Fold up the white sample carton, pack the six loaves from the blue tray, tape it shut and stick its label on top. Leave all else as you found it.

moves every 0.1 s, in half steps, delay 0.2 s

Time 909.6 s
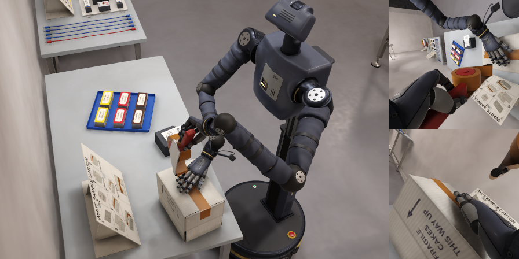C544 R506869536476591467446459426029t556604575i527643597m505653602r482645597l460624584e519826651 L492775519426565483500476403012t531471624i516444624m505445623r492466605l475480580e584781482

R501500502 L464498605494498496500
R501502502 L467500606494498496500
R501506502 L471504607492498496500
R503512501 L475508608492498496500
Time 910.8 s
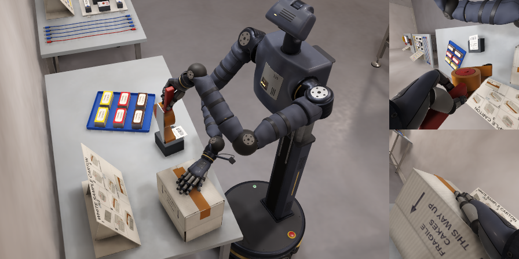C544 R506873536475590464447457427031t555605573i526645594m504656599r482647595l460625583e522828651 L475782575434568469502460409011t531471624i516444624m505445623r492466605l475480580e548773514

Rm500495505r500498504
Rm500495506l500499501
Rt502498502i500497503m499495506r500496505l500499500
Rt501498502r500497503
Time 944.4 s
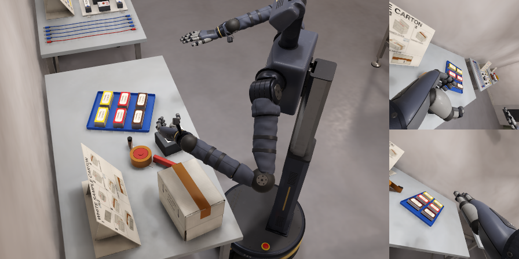C544 R513822728459591499409459496029t556604574i527643597m504654602r483645598l460622586e627771751 L477813590511513599592461495055t515489624i521419625m504418625r488418621l473416609e567810501

B500500419
B500500418
B500500418
B500500421
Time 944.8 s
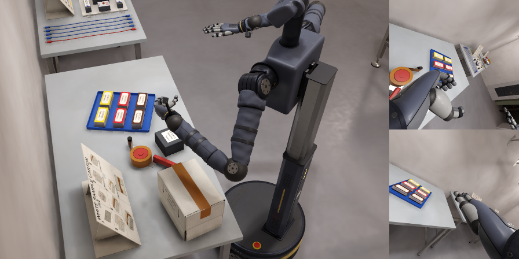C544 R543822747460591508411459518029t556604574i527643597m504654602r483645598l460622586e659771743 L476813622534513593588461474055t515489624i521419625m504418625r488418621l473416609e543810514

B500500424
B500500429
B500500435
B500500442
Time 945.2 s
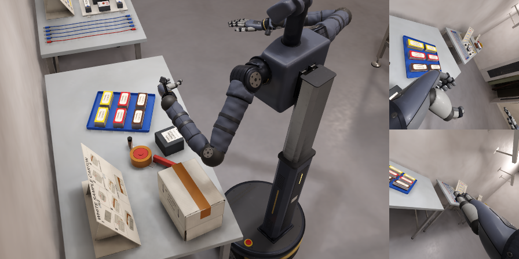C544 R576822758463591517417459538029t556604574i527643597m504654602r483645598l460622586e688771728 L481812652554513583580461454055t515489624i521419625m504418625r488418621l473416609e522810532

B500500450
L499500498 B499500459
B499500469
R497498499 B500500479
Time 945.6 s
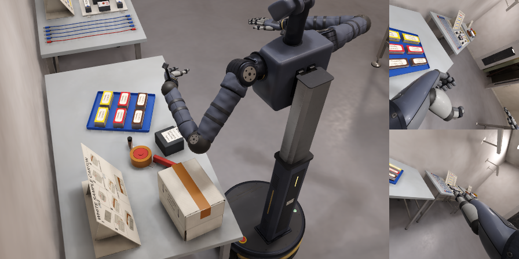C544 R601822762466591523424459551029t556604574i527643597m504654602r483645598l460622586e707771712 L490812673567513573571461441055t515489624i521419625m504418625r488418621l473416609e509810548

L499500496 B500500489
R496500499 L497500497500498500500 B498500497
L497500499 B494500500
R499500498 B492500501
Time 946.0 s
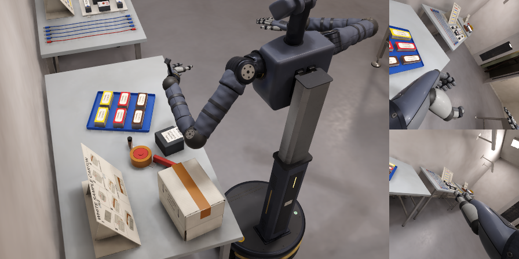C544 R609821762467591525427459555029t556604574i527643597m504654602r483645598l460622586e714771705 L493812678571513569568461438055t515489624i521419625m504418625r488418621l473416609e505810555

hold
B499500505
B501500511
B500500519
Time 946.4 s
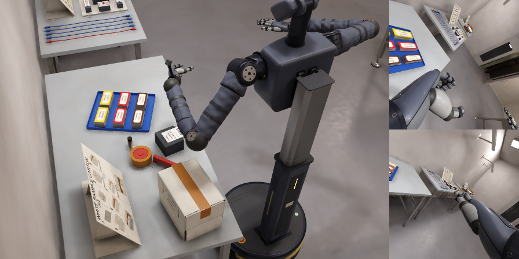C544 R610821759467591525427459555029t556604574i527643597m504654602r483645598l460622586e715771703 L494812675570512570568461438055t515489624i521419625m504418625r488418621l473416609e506810553

B500500525
R499496496 L500498494 B500500531
B500500538
B500500544
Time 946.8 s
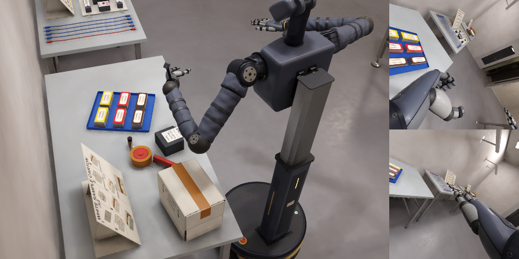C544 R600822760466591523424459551029t556604574i527643597m504654602r483645598l460622586e710771708 L490813670566513574572461442055t515489624i521419625m504418625r488418621l473416609e509810548

R498502501 B500500550
B500500555
R497500499 B500500560
L499500496 B500500565
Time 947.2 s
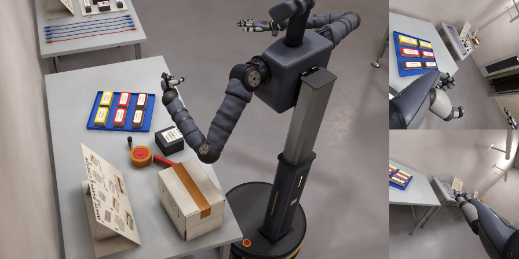C544 R583822757463591519419459542029t556604574i527643597m504654602r483645598l460622586e697771720 L484812655557513581578461451055t515489624i521419625m504418625r488418621l473416609e518810536

R499498498 B500500569
B500500573
B500500577
B500500580
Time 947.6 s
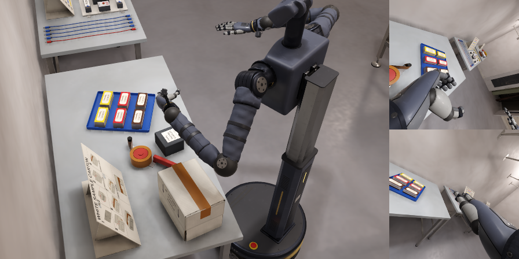C544 R556821750461591512412459525029t556604574i527643597m504654602r483645598l460622586e674771735 L478812630541513590586461467055t515489624i521419625m504418625r488418621l473416609e533810520

B500500582
B500500584
R499500498 B500500586
L502500499 B500500587
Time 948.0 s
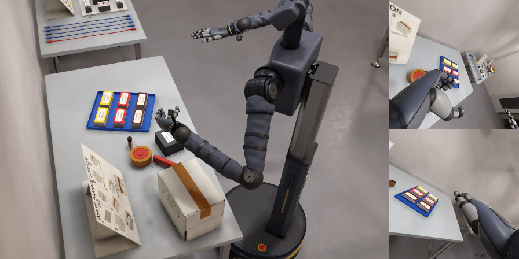C544 R521822731459591501409459502029t556604574i527643597m504654602r483645598l460622586e643771746 L477812595516513598592461490055t515489624i521419625m504418625r488418621l473416609e557810504

B500500587
B500500586
B500500586
B500500585
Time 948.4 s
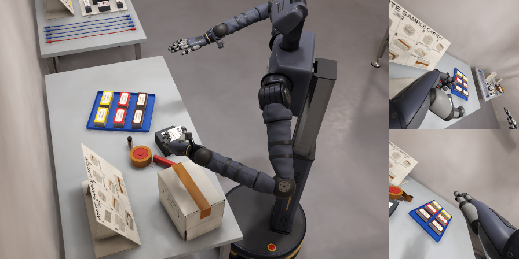C544 R493822704460591490411459478029t556604574i527643597m504654602r483645598l460622586e607772750 L485813561490513599591461514055t515489624i521419625m504418625r488418621l473416609e585810494

B500500583
B500500580
B500500577
B500500573
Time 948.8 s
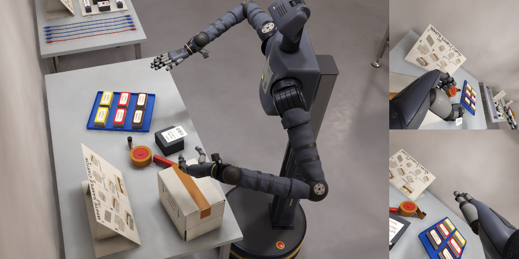C544 R475822676463591482418459459029t556604574i527643597m504654602r483645598l460622586e573772745 L499812536469513594586461534055t515489624i521419625m504418625r488418621l473416609e615810492

R501498502 B500500569
B500500565
R501500502 B500500561
B500500556
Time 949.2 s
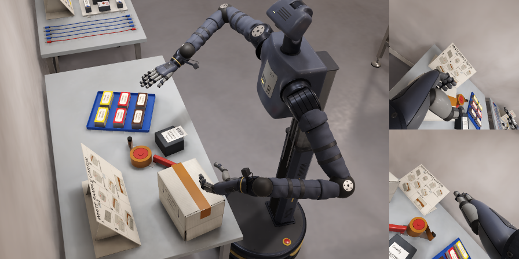C544 R464822645468591474429459443029t556604574i527643597m504654602r483645598l460622586e544771734 L518813513449513585576461551055t515489624i521419625m504418625r488418621l473416609e640810496

R501500502 B500500550
L498500501 B500500543
B500500537
L499498503 B500500531
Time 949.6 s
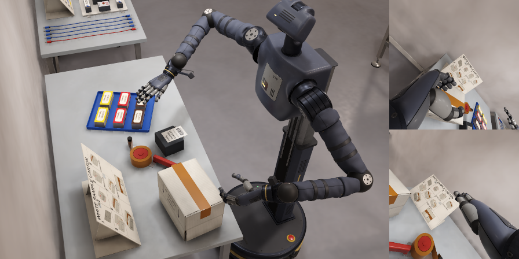C544 R460822618473591469441459431029t556604574i527643597m504654602r483645598l460622586e524771721 L537813498434513574566461565055t515489624i521419625m504418625r488418621l473416609e659810503

R501500502 B500500525
B500500518
B500500512
R499500503 L498500501
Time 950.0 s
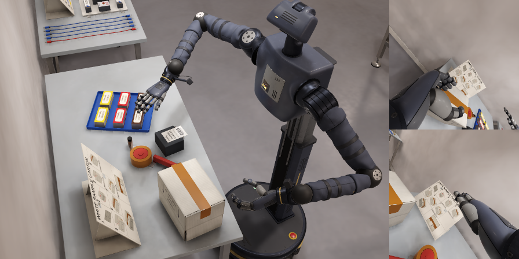C544 R460822605476591467447459426029t556604574i527643597m504654602r483645598l460622586e514771713 L547812492428513568560461570055t515489624i521419625m504418625r488418621l473416609e669810508

hold
hold
hold
hold
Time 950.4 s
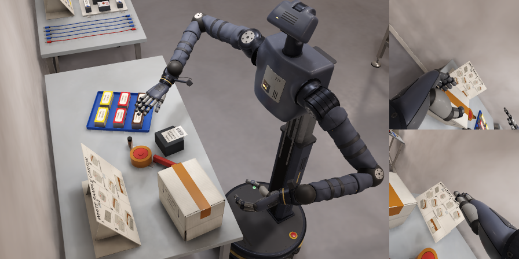C544 R460822603477591466448459425029t556604574i527643597m504654602r483645598l460622586e512771711 L548812491427513567559461571055t515489624i521419625m504418625r488418621l473416609e671810509

hold
L494506502500502500500
L489512506
L484516508500504500500
L482518508500504500500
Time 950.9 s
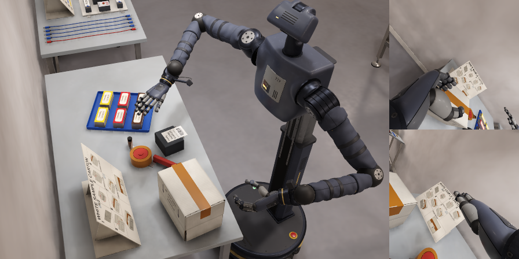C544 R460822603477591466448459425029t556604574i527643597m504654602r483645598l460622586e512771711 L548813492428513568559461570055t515489624i521419625m504418625r488418621l473416609e671810508

L484518508500504500500
L487516506
L492508503500502500500
hold
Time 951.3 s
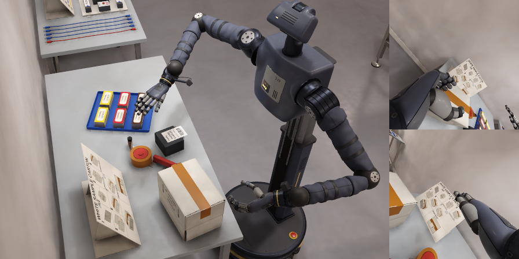C544 R460822603477591466448459425029t556604574i527643597m504654602r483645598l460622586e512771711 L544817493430513570561461569055t515489624i521419625m504418625r488418621l473416609e668812507

L500500500
hold
hold
hold
L502500499
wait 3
Lt505497501i500496500m500499500
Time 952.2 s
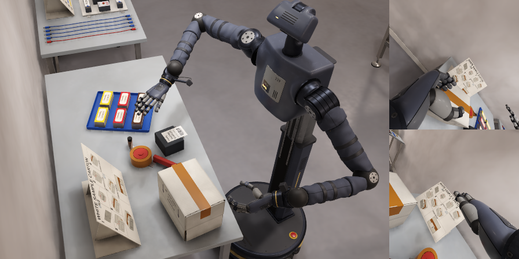C544 R460822603477591466448459425029t556604574i527643597m504654602r483645598l460622586e512771711 L544818494430513570562461568055t515489624i521419625m504418625r488418621l473416609e667812507

Lt531481499i501481498m500488502r500495501l499499500
Lt551458486i503459489m500463499r499481501l497493498
Lt549438468i504452480m501442487r497456491l493482493
Lt520430455i504459475m501448481r496449481l490468482
Lt492444461i503478483m501469483r496459477l491470479
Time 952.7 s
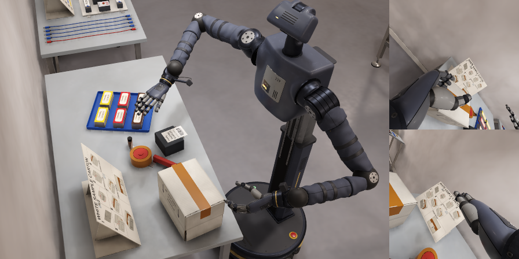C544 R460822603477591466448459425029t556604574i527643597m504654602r483645598l460622586e512771711 L544818494430513570562461568056t555464620i523390621m503394627r487406623l471412609e667812507

Lt484468478i502490490m500489491l494480483
Lt487487491i501496495m500492492r499491492
Lt494495498m500494493r499496496l499497496
R504500499499502496500 Lt497498500
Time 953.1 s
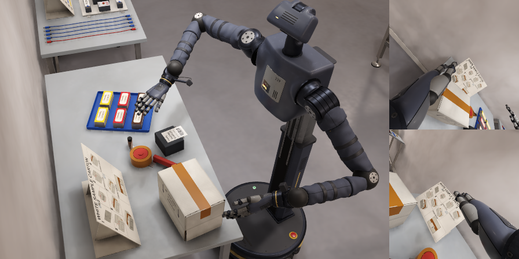C544 R460822603477591466448459425029t556604574i527643597m504654602r483645598l460622586e512771711 L544818494430513570562461568028t560399576i527359599m504352608r483358600l461379587e667812507

R509500497499504492500
R520502489501510483500 Lt499500500r500501500
R532504481499516471500 Lr500501500
R542508475494520464500 Lr500497496
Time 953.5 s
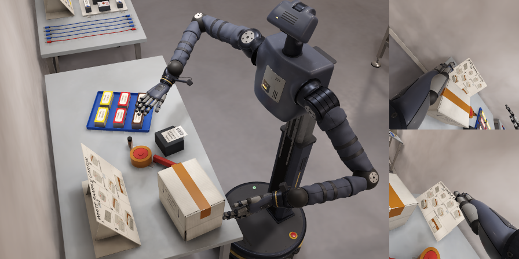C544 R461822603479592466446460426029t556604574i527643597m504654602r483645598l460622586e512771711 L544818494430513570562461568029t556396575i527357597m504347602r482357601l460378585e667812507

R548514473493522460500
R549520471490522459500
R548522467488522460500 L500500500
R548526467486522458500
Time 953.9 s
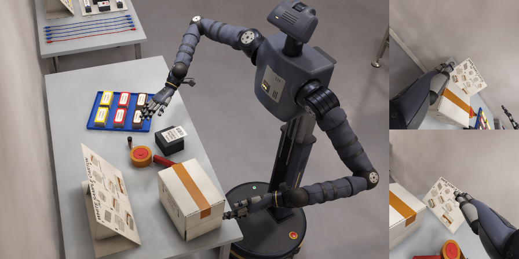C544 R469824598497594465428473436029t556604574i527643597m504654602r482645598l460622586e510774708 L544818494430513570562461568029t555396574i527357597m504347602r483359602l460377585e667812507

R546526467484522459500
R544528468483522462500 L500506500
R542528469481522464500 L500518500
R538528470480522465500 L500540500
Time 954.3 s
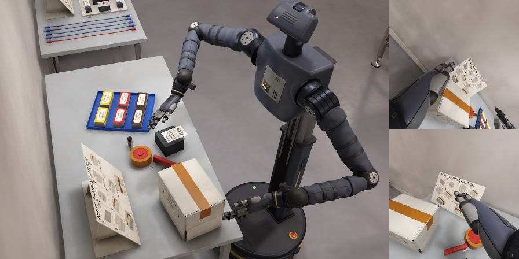C544 R482829590520586452412494453029t556604574i527643597m504654602r483645598l460622586e508780704 L544818494430513570562461568029t555396574i527357597m504347602r483358601l460377585e667813507

R535528471476520468500 L500564500
R533524474475520470500 L500574500
R532516476475522470500e516536497 L501570502
R532508476473522469500 L501554502
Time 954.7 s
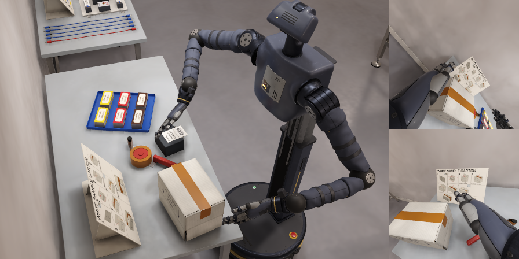C544 R490835583531570436406511466029t556604574i527643597m504654602r483645598l460622586e509788701 L544828493430512570562461568029t555396574i527357597m504347602r483358601l460377585e665816510

R529500480469522470500 L502532499
R527500480468522473500 L502512499
R526508483466522476500 L500502500
R522524484464522476500
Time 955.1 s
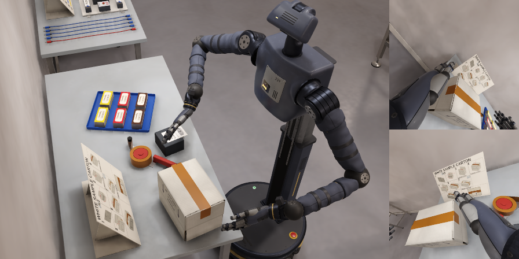C544 R496835577532547418406526478029t556604574i527643597m504654602r483645598l460622586e514797701 L544838493430512570562461568029t555396574i527357597m504347602r483358601l460377585e663821515

R517544488466522480500
R512550492471518484500
R508544497479514488500
R504528499487508494500 Lr500501500
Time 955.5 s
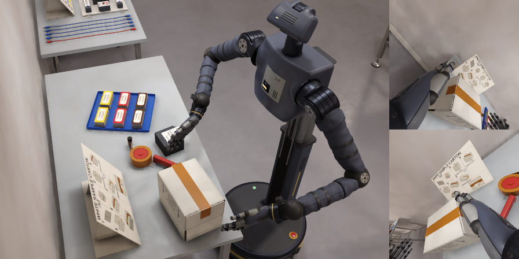C544 R500841573524521405408536485029t556604574i527643597m504654602r482645598l460622586e528813700 L543838494430513570562461568029t555396574i527357597m504347602r483358601l460377585e663821515

R502514499 Lr500497496
L500500500
hold
hold
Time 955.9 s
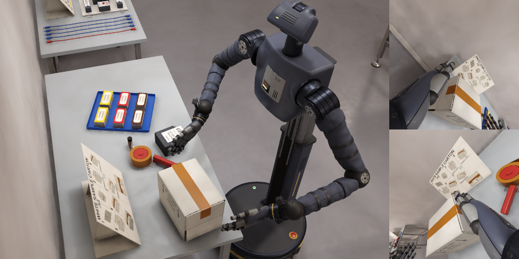C544 R501845573520512403409538486029t556604574i527643597m504654602r482645598l460622586e539821698 L544838494430513570562461568029t555396574i527357597m504347602r483360603l460377585e663821515

R503506497499500503500 L498512511497500503500
R506516494496500508500 L491526524496500508500
R512530492493502511500 L484542539494500513500
R516538490491502516500 L479552549491500516500
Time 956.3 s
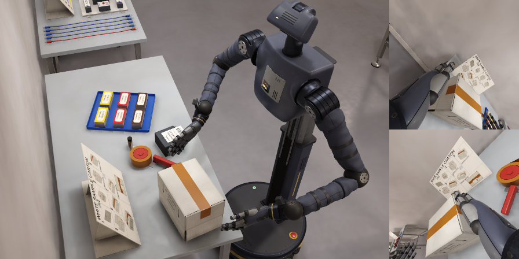C544 R501846573520512403408537486029t556604574i527643597m504654602r482645598l460622586e540822698 L543839495430512570562463569029t555396574i527357597m504347602r483358601l460377585e663822516

R517544488491500518500 L479558556491500518500
R517544488491500518500 L479560556491500518500
R515544489491502518500 L479562556491502518500
R515546489491502518500 L478562554491502518500
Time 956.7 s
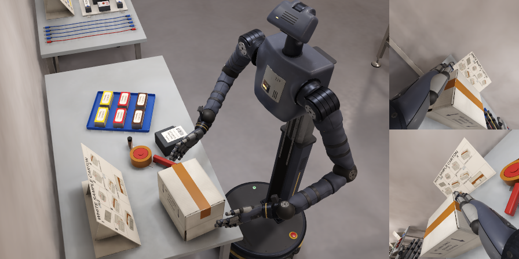C544 R504854570519508402404525484029t556604574i527643597m504654602r482645598l460622586e552829692 L539850505429508570566475571029t555396574i527357597m504347602r483358601l460377585e657831529

R516544484489502518500 L478558552489500518500e453524560
R515542482491500516500 L478552546489500517500e462516538
R512536479492500513500 L481544536492500513500e470510519
R509528476493500511500e528516446 L482532527493500511500e477508506
